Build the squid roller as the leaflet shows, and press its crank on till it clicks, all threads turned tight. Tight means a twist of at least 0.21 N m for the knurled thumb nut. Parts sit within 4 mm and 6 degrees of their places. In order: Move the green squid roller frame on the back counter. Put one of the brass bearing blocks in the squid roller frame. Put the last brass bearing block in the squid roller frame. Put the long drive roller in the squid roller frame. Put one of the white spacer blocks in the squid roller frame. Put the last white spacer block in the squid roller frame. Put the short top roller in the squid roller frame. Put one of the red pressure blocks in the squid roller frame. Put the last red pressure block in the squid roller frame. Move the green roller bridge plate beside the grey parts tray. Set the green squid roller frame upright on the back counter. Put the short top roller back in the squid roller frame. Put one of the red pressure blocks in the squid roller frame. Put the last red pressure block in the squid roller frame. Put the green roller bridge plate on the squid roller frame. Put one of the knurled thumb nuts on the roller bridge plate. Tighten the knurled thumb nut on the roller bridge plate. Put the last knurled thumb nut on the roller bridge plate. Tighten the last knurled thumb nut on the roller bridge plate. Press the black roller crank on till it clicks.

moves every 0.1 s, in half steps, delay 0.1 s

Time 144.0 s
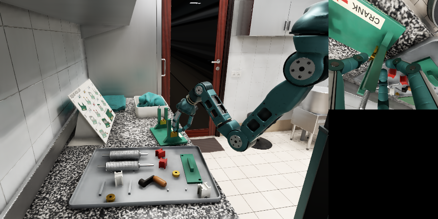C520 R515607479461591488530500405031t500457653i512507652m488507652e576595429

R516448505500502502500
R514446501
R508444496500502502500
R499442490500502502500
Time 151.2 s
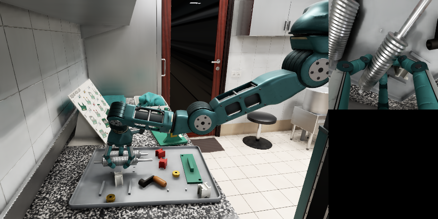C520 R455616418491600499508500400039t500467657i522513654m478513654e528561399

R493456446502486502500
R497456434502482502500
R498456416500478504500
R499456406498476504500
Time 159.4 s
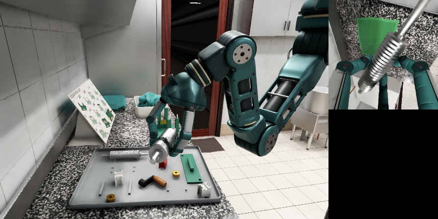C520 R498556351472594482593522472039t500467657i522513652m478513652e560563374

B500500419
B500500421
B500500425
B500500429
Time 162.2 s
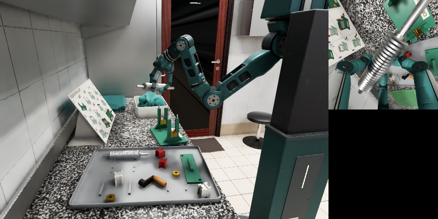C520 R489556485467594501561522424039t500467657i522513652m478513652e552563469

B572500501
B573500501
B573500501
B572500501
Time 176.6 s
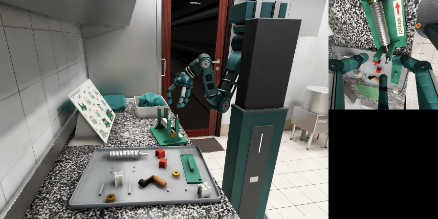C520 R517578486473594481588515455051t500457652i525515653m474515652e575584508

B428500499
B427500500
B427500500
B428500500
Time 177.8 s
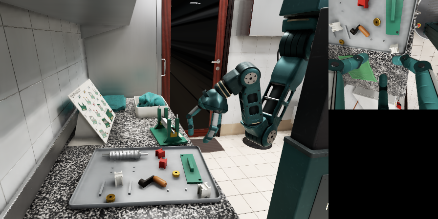C520 R532578398473595481588516455051t500457652i525515653m474515652e590584420

B457500500
B463500500
B469500500
B474500500
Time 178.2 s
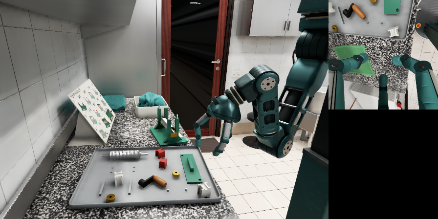C520 R534578382473595481588516455051t500457652i525515653m474515652e593584401

B481500500
B488500500
B494500500
hold
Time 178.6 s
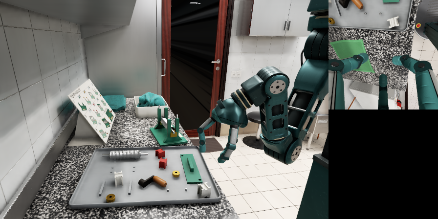C520 R536578374473595481588516455051t500457652i525515653m474515652e595584393

hold
hold
hold
hold
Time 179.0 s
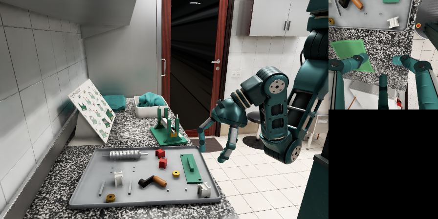C520 R536578374473594481588515455051t500457652i525515653m474515652e595584392

R502510500496506500500
R502522504494514500500
R502530506490518499500
R504534506488522499500
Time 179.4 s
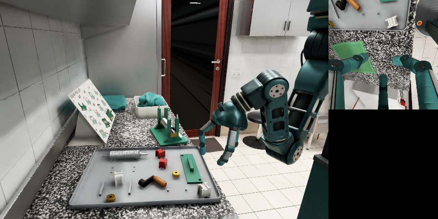C520 R536581374472594480584514448051t500457652i525515653m474515652e597585394

R504544508486528501500
R507552510486532503500
R509560520484538505500
R511568527482544507500
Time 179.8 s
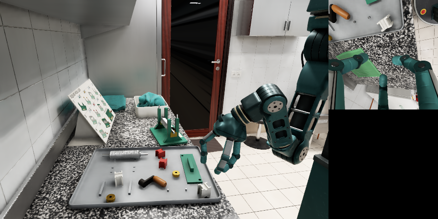C520 R537591376467591476571508430051t500457652i525515653m474515652e606589399

R512566531482544509500
R512556531485538511500
R512546529489530511500
R511538525492526508500
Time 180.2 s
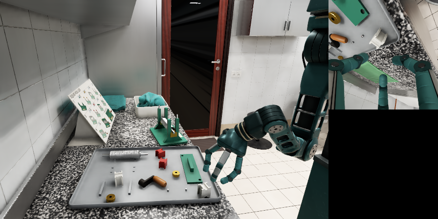C520 R539605383454586478547502412051t500457652i525515653m474515652e621591407

R511530521492520506500
R509524520494516506500
R507514512
hold
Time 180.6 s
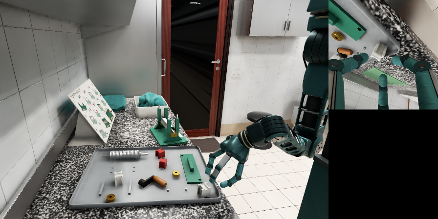C520 R541611387446582481534500406051t500457652i525515653m474515652e629591412

hold
hold
hold
Rt500496500i492495500m509495500
Ri490494502m510494502
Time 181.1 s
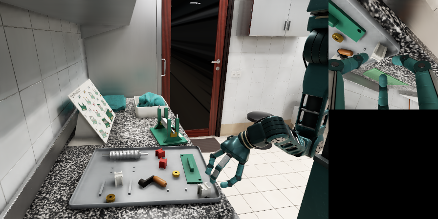C520 R541611387446582481534500406051t500457652i525515653m474515652e630591413

Ri490494501m510494502
Ri488493499m511494500
Rm509495499
hold
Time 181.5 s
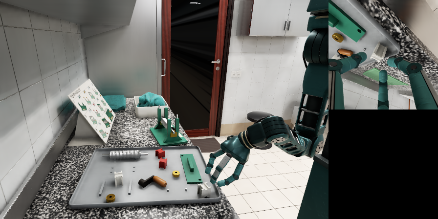C520 R541611387446582481534500406037t500454652i515508654m485509654e630591413

Ri498499499m503498499
hold
hold
R487518491500502502500
R477536483
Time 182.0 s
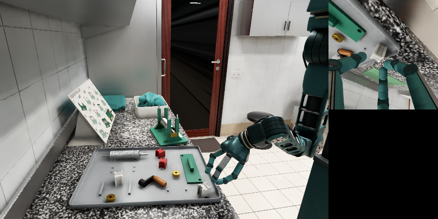C520 R541611387446582481534500406028t500454652i509505652m491505653e630591413

R475540485
R478534491
R482526495
R488518499
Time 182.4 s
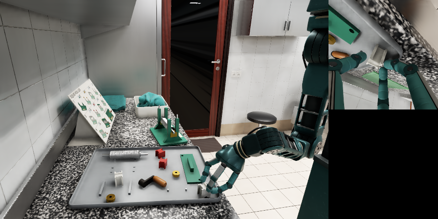C520 R536619385446582481533500406028t500454652i509505652m491505653e628591411

R494510500
hold
hold
hold
Rt500515500
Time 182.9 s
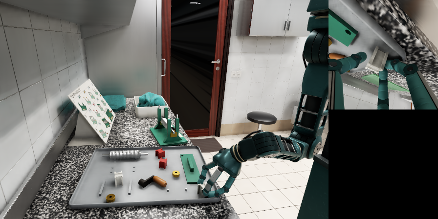C520 R535621384446582481533500406028t500454652i509505652m491505653e627591411

hold
hold
Rt500509499
Rt500513498i499499500
Rt500517497m501499499
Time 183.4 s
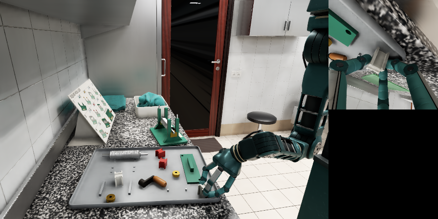C520 R535621384445582481533500406022t500464653i510505652m491505653e627591411

Rt500519495i497498500m502499499
Rt500521493m504498498
R500502500t500522491i495497499m505497497
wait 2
R496486502
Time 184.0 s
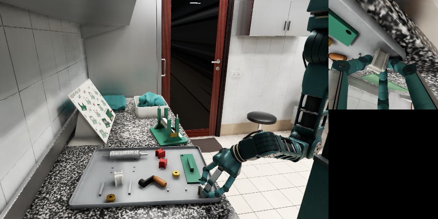C520 R535621384445582481533500406021t500467654i510506654m490506653e627591411

R492468504
R488456507498502500500
R487458511
R490472507
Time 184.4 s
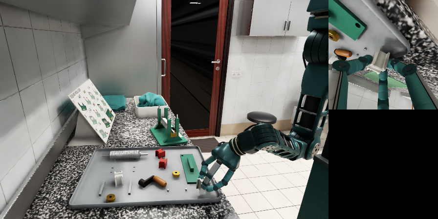C520 R533614386446582481532499405021t500467653i510506654m490506653e625591409

hold
R500498500
hold
R498498502
R489486511498502502500
R477472519498504502500
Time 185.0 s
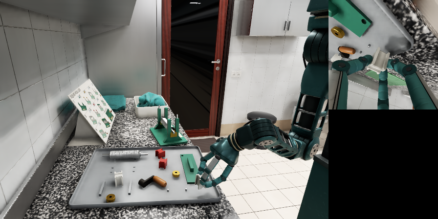C520 R532612386446582481532499405021t500467653i510506654m490506653e623591408

R466464534498504502500
R458462548498504502500
R453460563498506502500
R450460575500506502500
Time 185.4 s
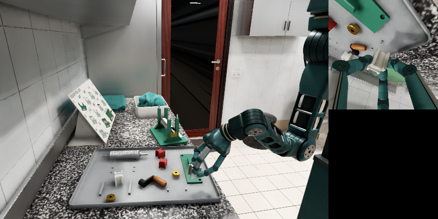C520 R525605394444581481529498404021t500467653i510506654m490506653e617591407

R450462585500506502500
R455464588502506504500
R461466594504506504500
R467468596
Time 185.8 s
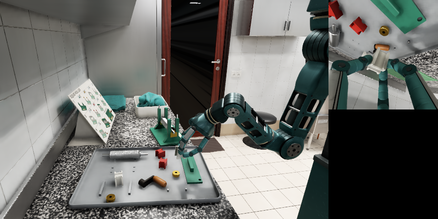C520 R515596411442580483525499403021t500467653i510506654m490506653e606589408

R473470600504504500500
R479472601
R487474603504502500500
R491476605502500498500
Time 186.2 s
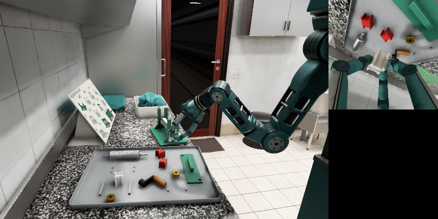C520 R509590433441580486523501403021t500467653i510506654m490506653e596586414

R497480604500498496500
R505480604500496496500
R511482598500494498500
R515482589500494498500
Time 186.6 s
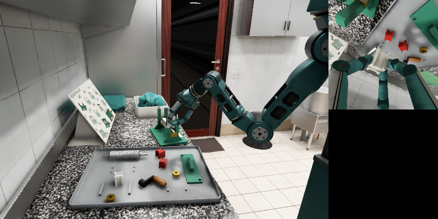C520 R508585456444581486525500403021t500467653i510506654m490506653e590582426

R516484573
R515486559500498500500
R514488547500498500500
R514488539502498500500
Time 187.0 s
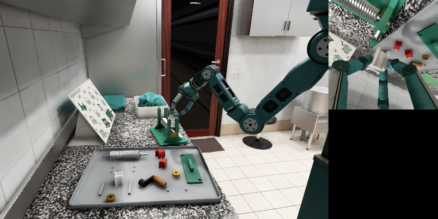C520 R511582472445582483529499404021t500467653i510506654m490506653e588579436

R509494522
R502498506
hold
hold
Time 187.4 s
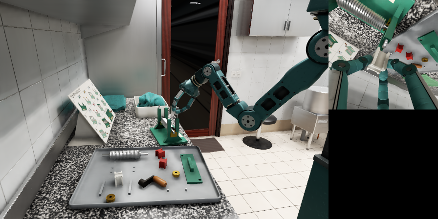C520 R513581478445582483530500404021t500467653i510506654m490506653e588577439

R500500500
R500502500500500498500
R498512502500498494500
R494522504499496490500
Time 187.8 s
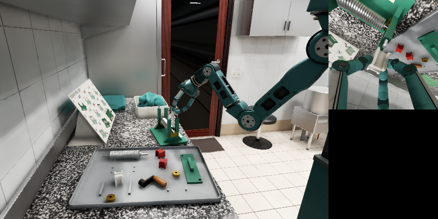C520 R513581477446582483529500404021t500467653i510506654m490506653e588577439

R494526504500498492500
R496526502500500496500
R500524500
R502520500
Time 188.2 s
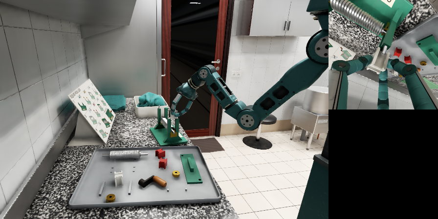C520 R512586478450585482531498405021t500467653i510506654m490506653e587577439

R502524500
R502530500
R500538500
R500542500
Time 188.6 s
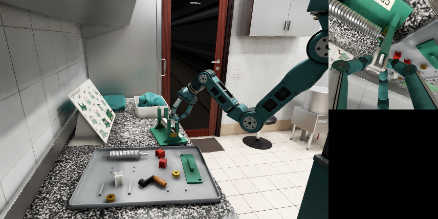C520 R512592478450585482531498405021t500467653i510506654m490506653e590579437

R502544500
R502540500
R500532500
R500522500
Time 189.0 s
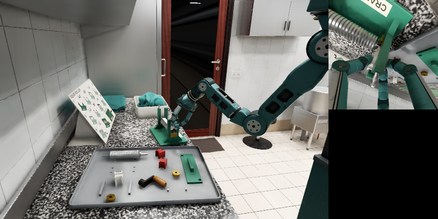C520 R513601478450585482531498405021t500467653i510506654m490506653e593581435

R500512500
hold
Rt500502499i498499497m502499499
Rt500504498i498499496m503498499
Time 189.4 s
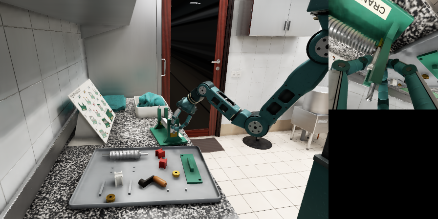C520 R512604478450585482531498405021t500467653i510506655m490506653e594582434

Rt500492499i507504499m502499499
Rt500486499i509505499
Rt500481498i510505499m501499500
Rt500481499i501501500m501500500
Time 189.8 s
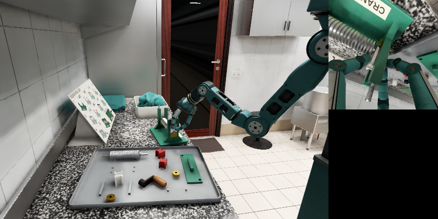C520 R512604478450585482531498405028t500460652i514508652m491505653e594582434

R500500500t500489500i496498501m499500500
Rt500504502m499501500
Rt500512502i496497500m498501500
Rt500521501m498501501
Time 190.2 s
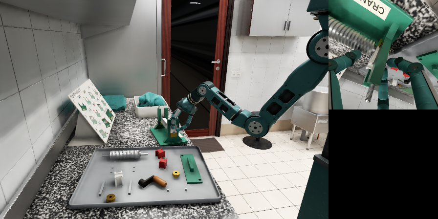C520 R513604478450585482531498405041t500443652i516509653m490506653e594582434

Rt500527499
Rt500526497
Rt500516497m501499500
Rt500505497i498499500m503498498
